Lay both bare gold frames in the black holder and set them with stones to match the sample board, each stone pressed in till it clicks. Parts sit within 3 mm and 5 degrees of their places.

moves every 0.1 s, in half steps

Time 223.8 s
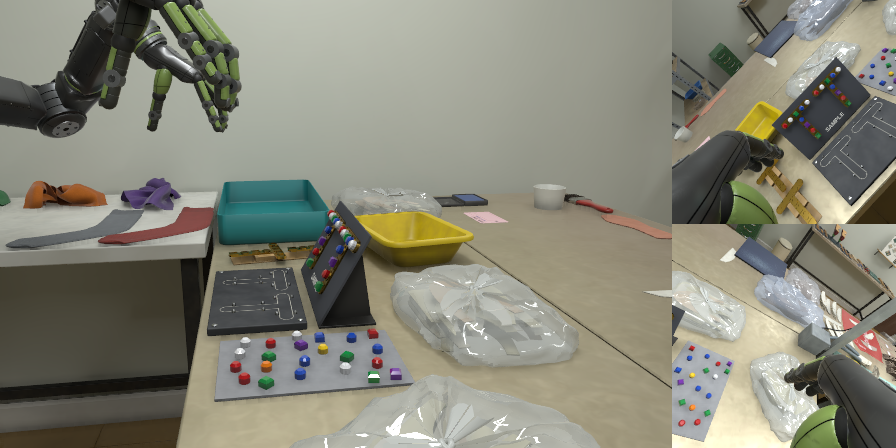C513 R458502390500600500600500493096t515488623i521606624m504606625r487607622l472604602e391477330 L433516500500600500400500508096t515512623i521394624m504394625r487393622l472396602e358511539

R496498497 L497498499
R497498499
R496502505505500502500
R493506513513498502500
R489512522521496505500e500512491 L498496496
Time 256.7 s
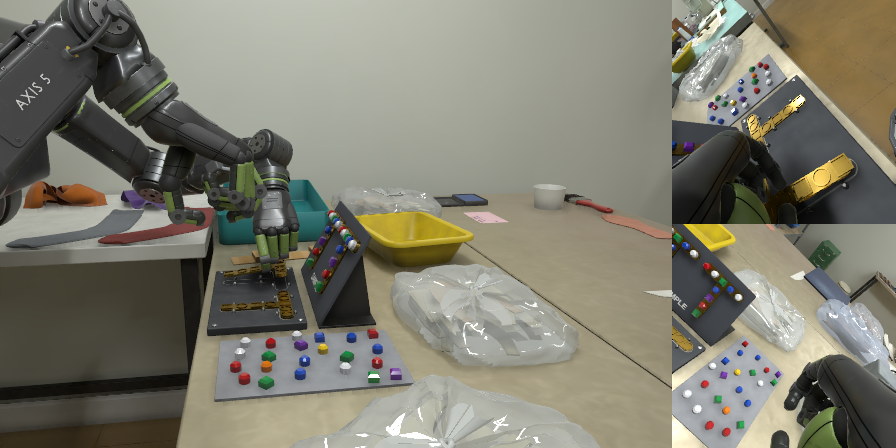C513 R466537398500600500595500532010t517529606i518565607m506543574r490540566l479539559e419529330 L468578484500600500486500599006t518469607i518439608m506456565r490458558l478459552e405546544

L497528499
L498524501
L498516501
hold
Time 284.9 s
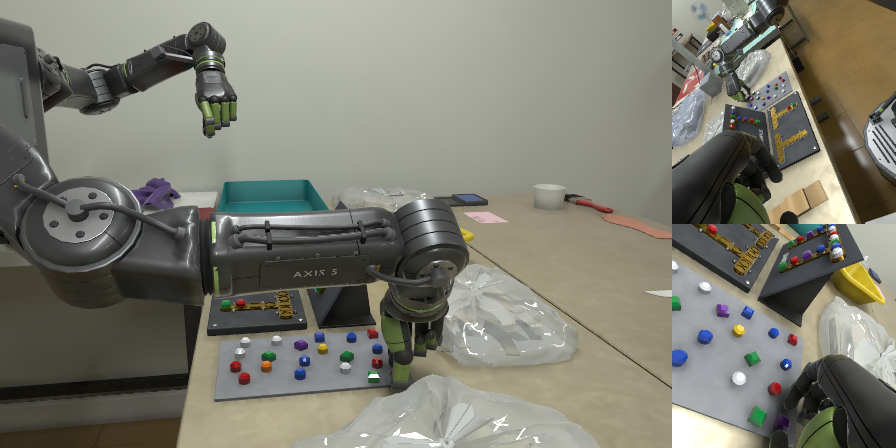C513 R516584404499600500503500600011t518528606i517566608m506543574r490540566l479539559e447532366 L434526540499600500469500595017t517475606i517430608m506456574r490460566l479461559e362502578

hold
R497500499
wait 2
Rt500504500i501495500
hold
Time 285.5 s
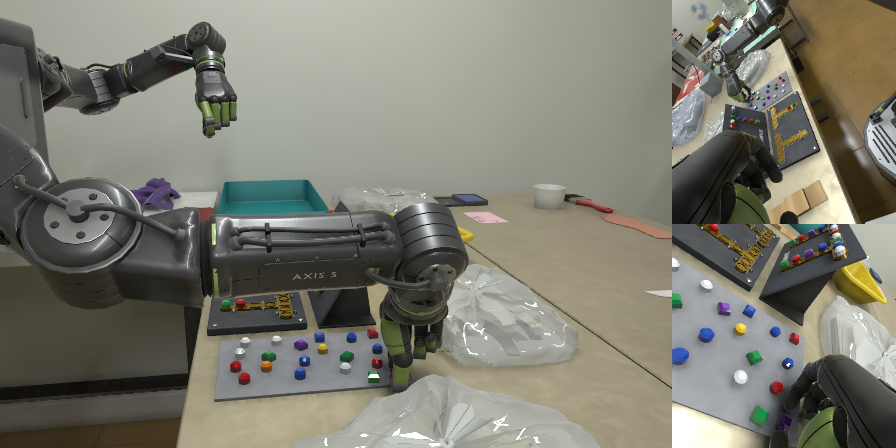C513 R516585404500600500503500600010t518529607i518565608m506543574r490540566l479539559e447532366 L434526540499600500469500595017t517475606i517430608m506456574r490460566l479461559e362502578

Ri500495500
Rt499502500i500495500
Rt499502500i500495500
Rt500502500i501495500
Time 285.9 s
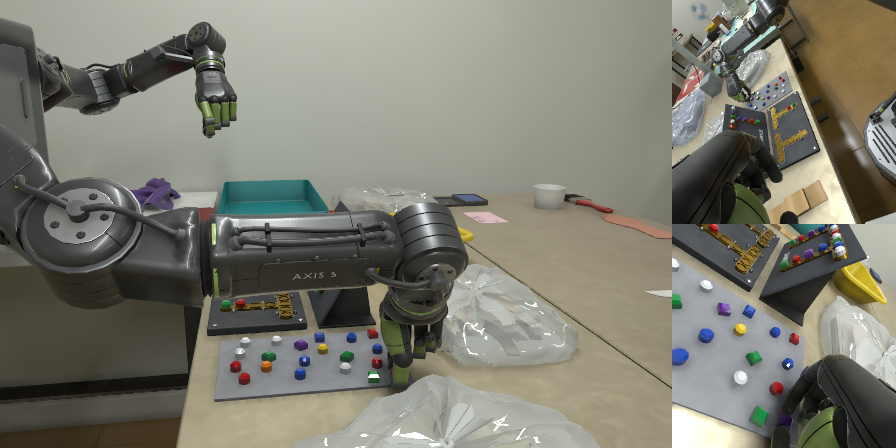C513 R516585404500600500503500600003t517533607i518559608m506543574r490540566l479539559e447532366 L434526540499600500468500595017t517475606i517430608m506456574r490460566l479461559e362502578

Rt500499499i500499499
Rt500500499i500499499m500500498r500500498l500500499
Rt500502499i500498499m500500497r500500497l500500498
R499498498l500500498
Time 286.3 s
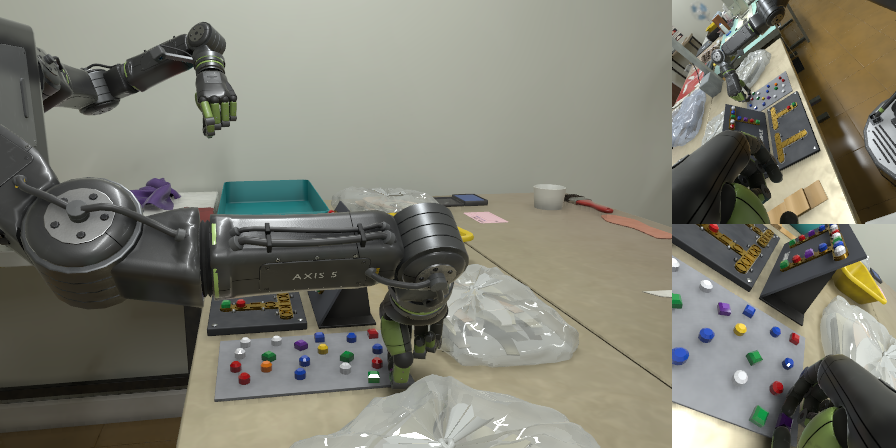C513 R516585404500600500503500600003t517533606i518558608m506543572r490540564l479539558e447532366 L434526540499600500469500595017t517475606i517430608m506456574r490460566l479461559e362502578

Rm500500497r500501498l500500498
hold
hold
Rr500500499
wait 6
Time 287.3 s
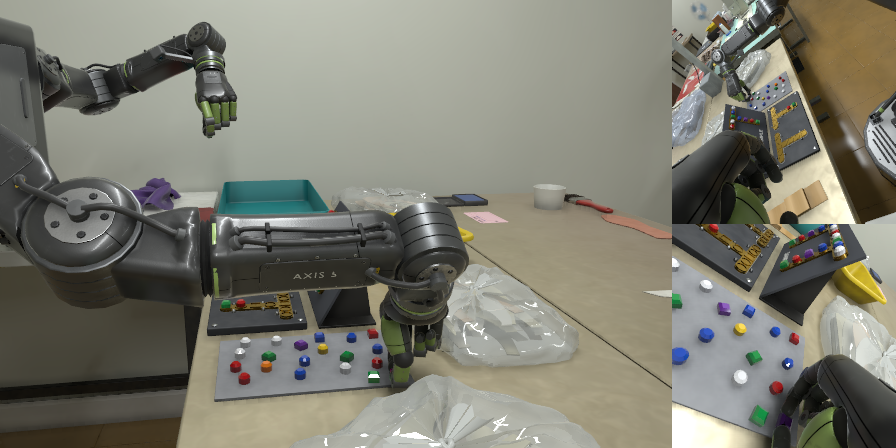C513 R516585404500600500503500600002t517533606i518558608m506543569r490541562l479539556e447532366 L434526540499600500469500595017t517475606i517430608m506456574r490460566l479461559e362502578

R499496498
R499484498
R496470500
R484468513
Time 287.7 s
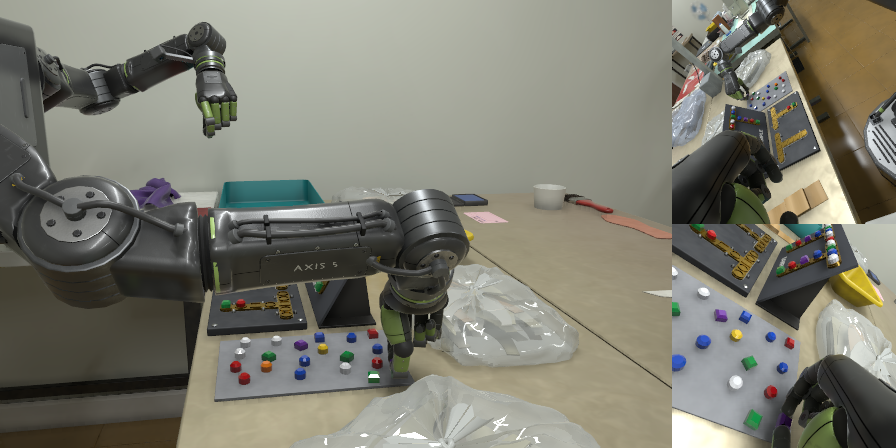C513 R516581404500600500503500600002t517533606i518558608m506543569r490541562l479539556e446532365 L434526540499600500469500595017t517475606i517430608m506456574r490460566l479461559e362502578

R469472530
R450476547500496500500
R437478561500494500500
R430482569500494500500
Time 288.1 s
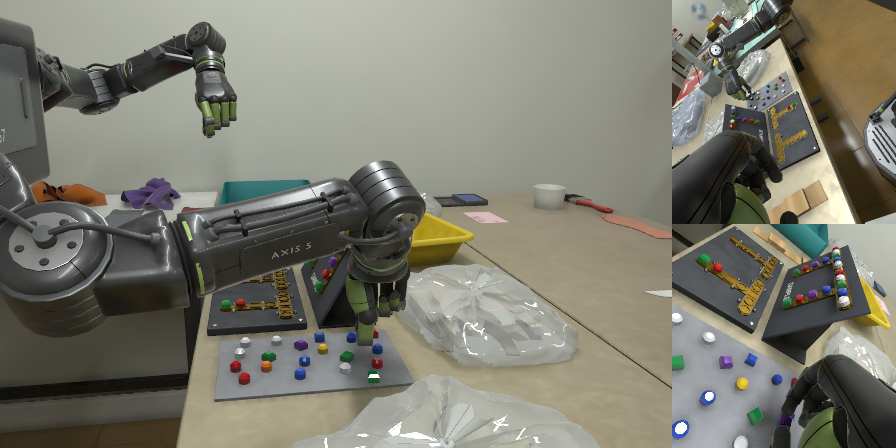C513 R505576416500600500500500600002t517533606i518558608m506543569r490541562l479539556e442536361 L434526540499600500469500595017t517475606i517430608m506456574r490460566l479461559e362502578

R429486570503492501500
R429492570503492501500
R429494570501492502500
R429496570501492502500e491516509
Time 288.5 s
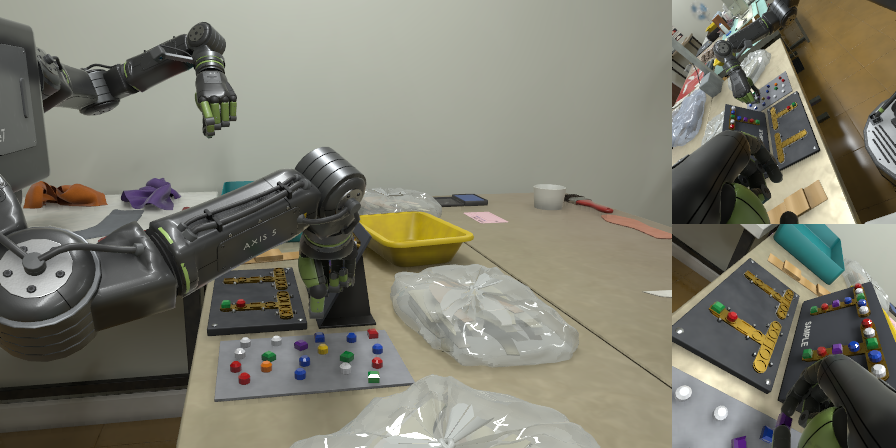C513 R489574431500600500494500600002t517533606i518558608m506543569r490541562l479539556e438542361 L434526540499600500469500595017t517475606i517430608m506456574r490460566l479461559e362502578

R430500569500494500500
R430504569500494500500
R430508569501492502500
R437512561501492502500
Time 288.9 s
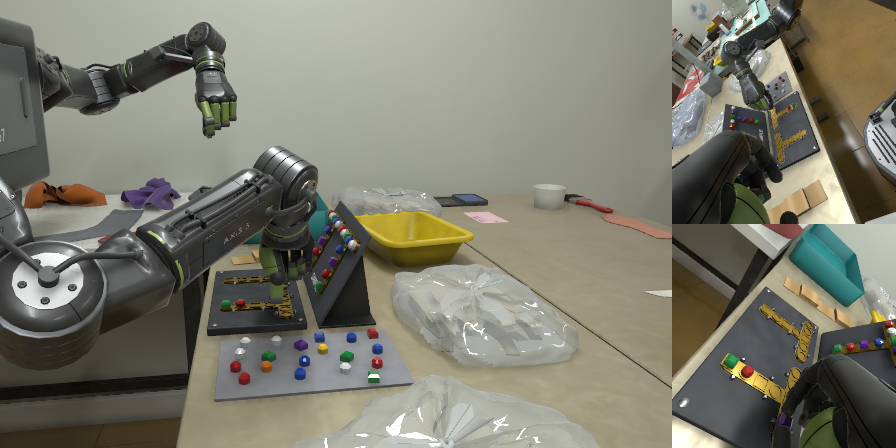C513 R475576447500600500489500599002t517533606i518558608m506543569r490541562l479539556e436546365 L434526540499600500468500595017t517475606i517430608m506456574r490460566l479461559e362502578

R448514551502492499500
R463516536502492499500
R476514522500494500500
R489506508500496500500
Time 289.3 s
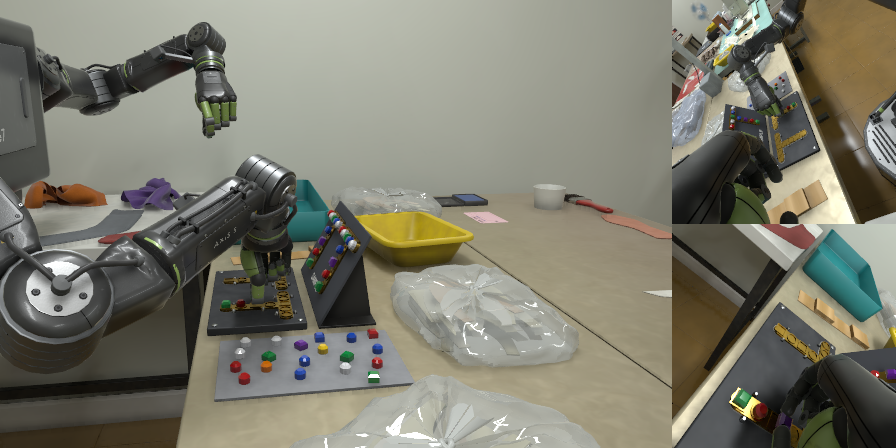C513 R468579454500600500484500599002t517533606i518558608m506543569r490541562l479539556e435549369 L434526540499600500469500595017t517475606i517430608m506456574r490460566l479461559e362502578

hold
R499498498
hold
R499500498
R498506496500502500500
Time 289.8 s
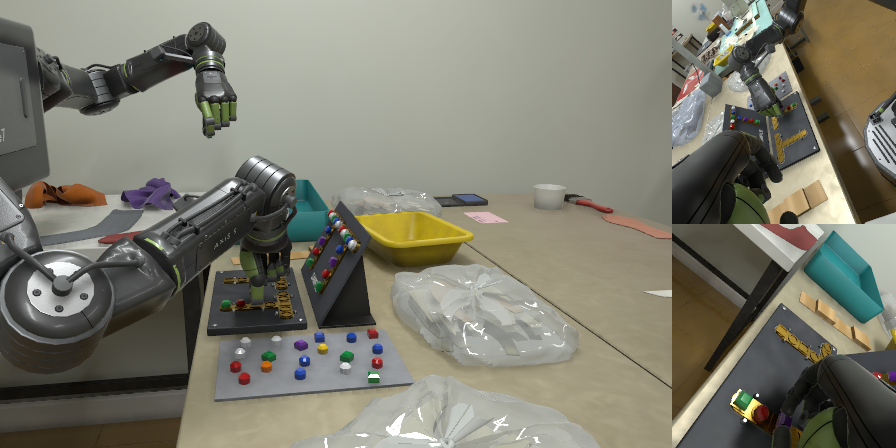C513 R468580454500600500484500599002t517533606i518558608m506543569r490541562l479539556e435549369 L434526540500600500469500595017t517475606i517430608m506456574r490460566l479461559e362502578

R498512496
R498508496
hold
hold
Rt500501500
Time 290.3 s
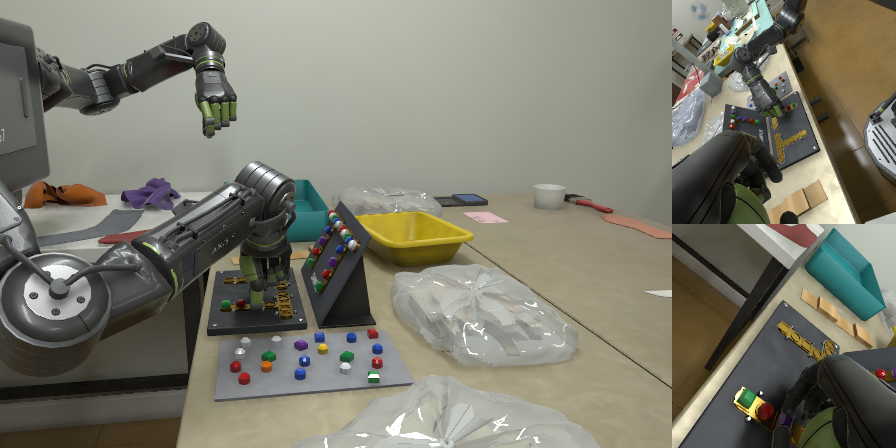C513 R467581454500600500484500599002t517533606i518558608m506543569r490541562l479539556e434550369 L434526540499600500468500595017t517475606i517430608m506456574r490460566l479461559e362502578

Rt500499500i500499500
Rt500498500i500502500
Rt500496501i499505500
Rt500494500i499508500m500500501r500500501l500500501
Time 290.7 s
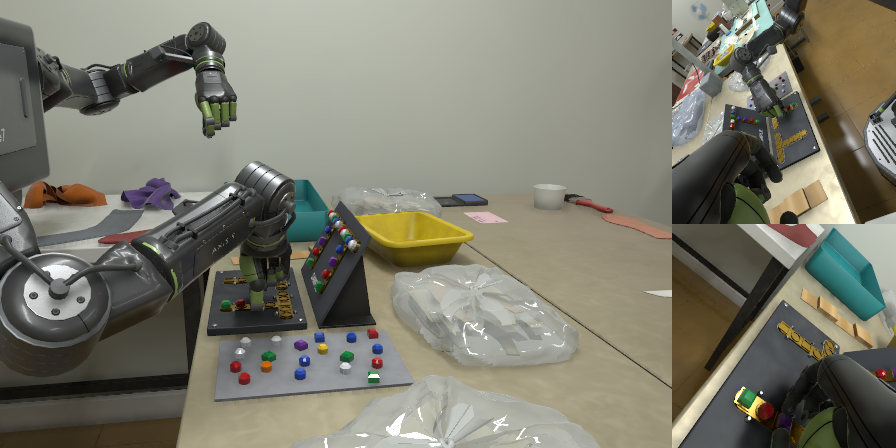C513 R467581454500600500484500599007t517530607i518561608m506543569r490541562l479539556e434550369 L434526540499600500468500595017t517475606i517430608m506456574r490460566l479461559e362502578

Rt500497500i499507500m500500502r500500502l500500502
Ri500503499
Rm500500503r500500502l500500502
R499492498i500499500m500500503r500500502
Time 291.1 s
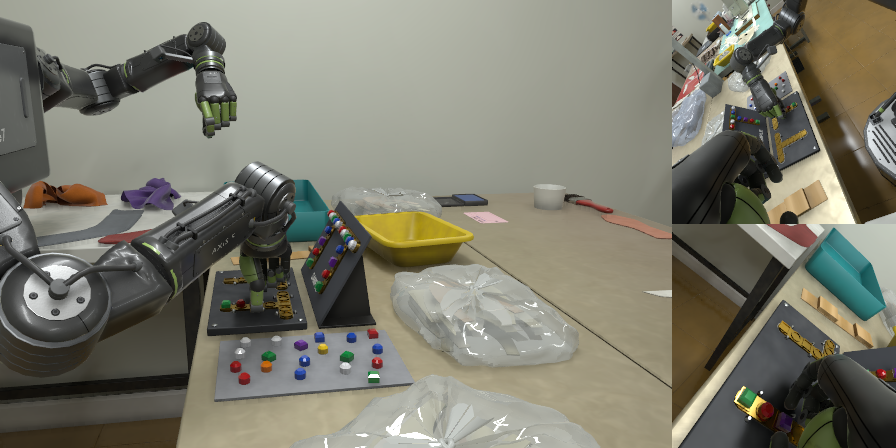C513 R467581454500600500484500599012t517528607i518566607m506543572r490541564l478539559e434550369 L434526540500600500469500595017t517475606i517430608m506456574r490460566l479461559e362502578

R499482498
R502480492r500499501
R507486480
R508492477
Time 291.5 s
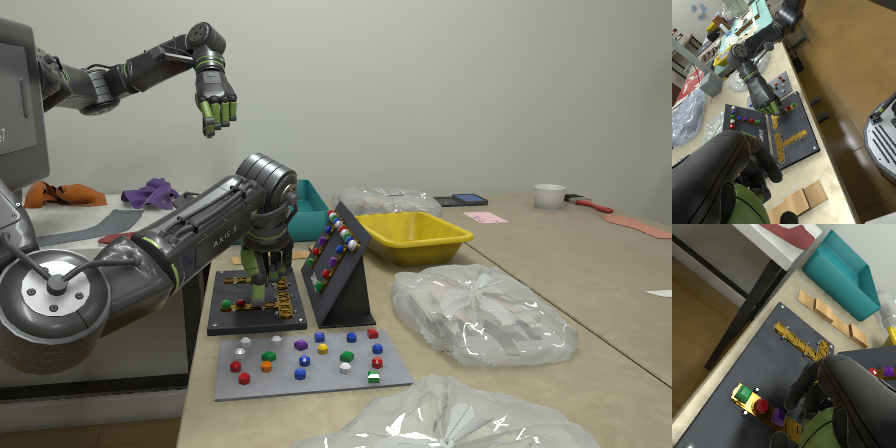C513 R469578451500600500484500599011t517528607i517566608m506543574r490540566l478539559e435548368 L434526540499600500469500595017t517475606i517430608m506456574r490460566l479461559e362502578

hold
Rl501500501
R499498498
hold
R496498505500502500500
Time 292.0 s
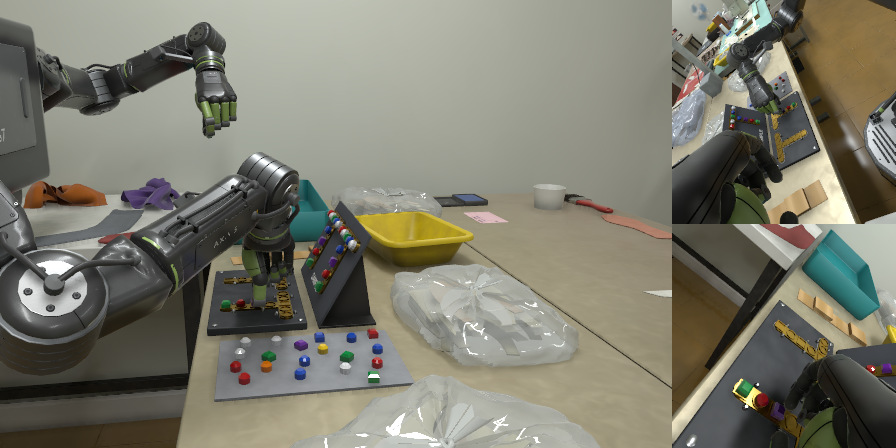C513 R469578451500600500485500599011t517528607i517566608m506543574r490540566l479539560e435548367 L434526540499600500468500595017t517475606i517430608m506456574r490460566l479461559e362502578

R491500516500506500500
R488504520500506500500
R492512511
R496514502
